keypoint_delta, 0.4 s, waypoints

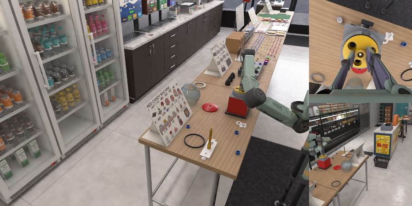R 603 785 1442, 1 100 0, -25 1 -97, 30. Base. Camera 998, -2 53 85, 100 3 0

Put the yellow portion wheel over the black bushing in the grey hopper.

R500521500497499490502499510 B500500500
